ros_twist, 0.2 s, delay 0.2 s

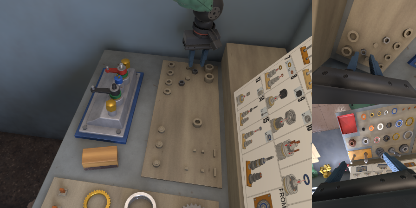R 632 -104 401, 0 0 -100, 0 100 0, 110. L 825 792 49, -1 0 -100, -98 -18 1, 31. Base. Camera 710 112 601, -2 65 -76, 100 6 2

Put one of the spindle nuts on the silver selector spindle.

right_twist: {linear: {x: -0.002, y: 0.009, z: 0.002}, angular: {x: 0.00, y: 0.00, z: 0.00}}
right_gripper: {position: 0.110}
left_twist: {linear: {x: -0.001, y: 0.006, z: -0.005}, angular: {x: 0.00, y: 0.00, z: 0.00}}
left_gripper: {position: 0.031}
cmd_vel: {linear: {x: 0.000, y: 0.000}, angular: {z: 0.00}}
